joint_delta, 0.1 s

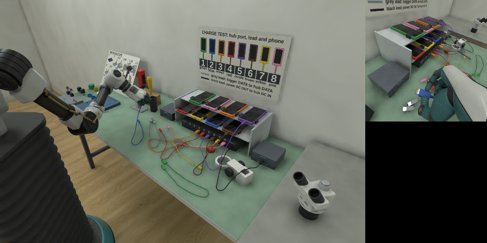R joints 25 14 83 -31 -98 114, 497 -461 893, 39 -19 -90, -44 -90 -1, 4, tips 18 33 107, 19 59 108, 7 44 63, -10 43 56, -22 42 51. Torso joints 359. Base. Camera -588 -751 1442, 85 7 -52, 6 -100 -4

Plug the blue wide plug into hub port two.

R501499499499500500496t500508496i501492495m500500500r500500500l500500500 B475470532
